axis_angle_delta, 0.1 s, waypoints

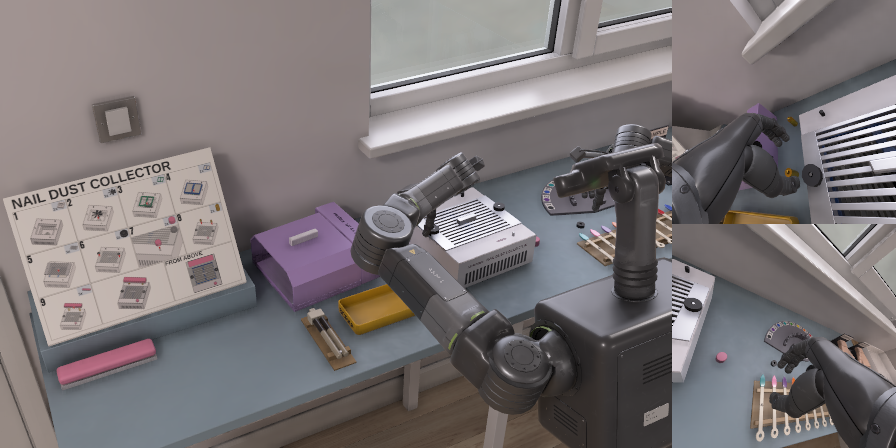R 519 -329 149, 0 0 -100, 91 -41 0, 38, tips 15 20 124, 23 74 125, 6 74 126, -10 40 66, -21 39 60. L 668 55 108, 7 2 -100, -93 -35 -7, 54, tips 12 -10 124, 24 -79 125, 6 -79 125, -10 -40 66, -21 -39 59. Base. Camera -550 809 1099, 75 -34 -57, -43 -90 -2

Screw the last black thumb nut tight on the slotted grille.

right position: -0.1 -0.1 0.0; rotation: 0.91 0.41 -0.02 0.4; gripper: 3.8; thumb: 0.0 0.0 0.0; index: 0.0 0.1 0.0; middle: 0.0 0.0 0.0; ring: 0.0 0.0 0.0; little: 0.0 0.0 0.0
left position: 0.1 0.7 1.3; rotation: -0.06 0.09 0.99 9.6; gripper: 5.0; thumb: 0.2 -0.4 0.0; index: 0.0 0.0 0.0; middle: 0.0 0.0 0.0; ring: 0.0 0.0 0.0; little: 0.0 0.0 0.0
